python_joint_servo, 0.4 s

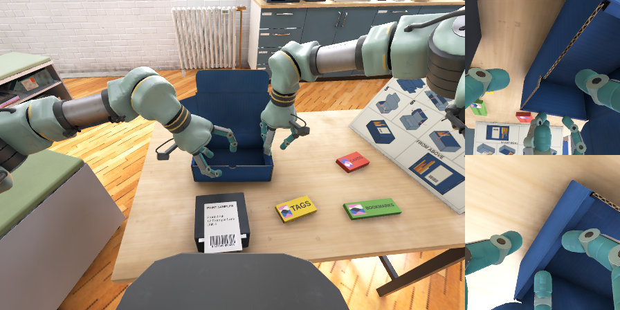R joints 114 17 -128 79 -81 79 115, 570 -120 868, 0 2 -100, 0 100 2, 42, tips 0 -30 146, 25 14 147, -25 15 147. L joints 87 37 -80 111 -112 78 103, 492 36 894, 15 -51 -85, 64 70 -31, 68, tips 0 42 147, 37 -21 147, -36 -21 146. Torso joints 244. Base. Head 0 44. Camera 103 1 1284, 72 0 -70, 0 -100 0
right.servo_j([1.991, 0.301, -2.233, 1.380, -1.416, 1.371, 2.015])
right.gripper.move(0.042)
right.move_thumb(0.000, -0.030, 0.146)
right.move_index(0.025, 0.014, 0.147)
right.move_middle(-0.025, 0.015, 0.147)
left.servo_j([1.513, 0.639, -1.404, 1.929, -1.954, 1.365, 1.805])
left.gripper.move(0.068)
left.move_thumb(0.000, 0.042, 0.147)
left.move_index(0.037, -0.021, 0.147)
left.move_middle(-0.036, -0.021, 0.146)
torso.move(0.244)
base.move(0.000, 0.000, 0.000)
head.move(0.001, 0.773)

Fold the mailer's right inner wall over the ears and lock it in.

right.servo_j([2.048, 0.322, -2.240, 1.399, -1.413, 1.424, 1.954])
right.gripper.move(0.080)
right.move_thumb(0.000, -0.046, 0.146)
right.move_index(0.044, 0.032, 0.148)
right.move_middle(-0.044, 0.029, 0.147)
left.servo_j([1.517, 0.641, -1.402, 1.942, -1.957, 1.367, 1.815])
left.move_index(0.037, -0.021, 0.146)
left.move_middle(-0.036, -0.020, 0.146)
head.move(-0.001, 0.772)
